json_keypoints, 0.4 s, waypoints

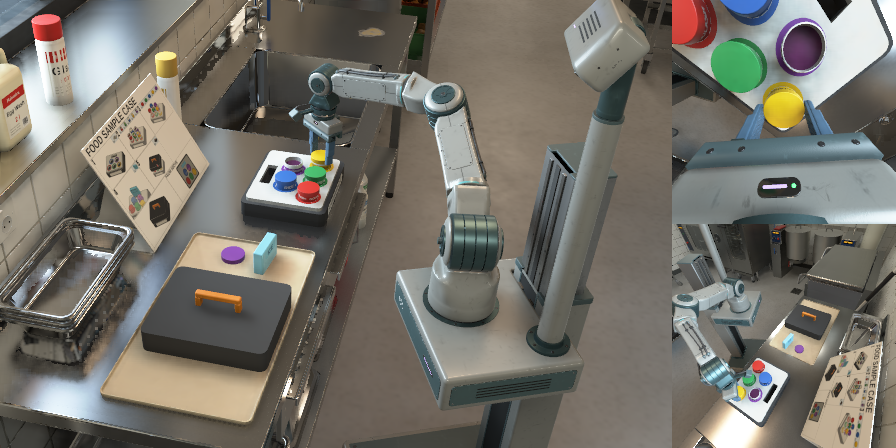R 244 -620 85, 1 -1 -100, 44 -90 1, 56. Base. Camera 653 1225 1217, -20 -79 -58, -98 21 4
{"arm": {"points": [242.8, -619.1, 205.4, 227.5, -585.7, 85.0, 260.7, -654.3, 85.9]}, "base": [0.0, 0.0, 0.000]}

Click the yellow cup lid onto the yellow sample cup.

{"arm": {"points": [242.7, -618.9, 192.9, 229.7, -590.1, 72.6, 258.4, -649.5, 73.3]}}
